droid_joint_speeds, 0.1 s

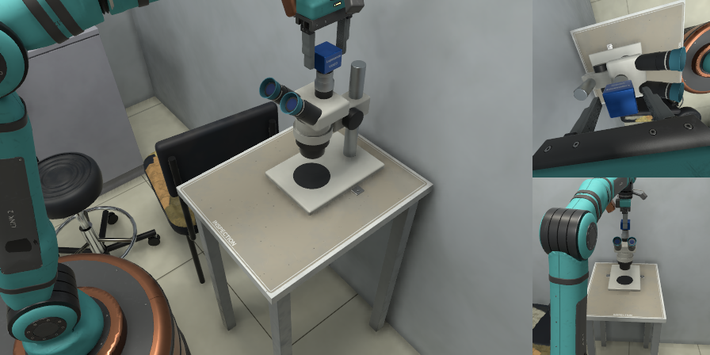R joints -15 9 80 0 91 -103, 726 178 330, 0 0 -100, -88 -47 0, 72. Camera 516 -572 777, 7 70 -71, 99 -16 -5

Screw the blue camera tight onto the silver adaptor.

[0.01, 0.01, -0.01, 0.00, 0.01, -0.04, 0.70]
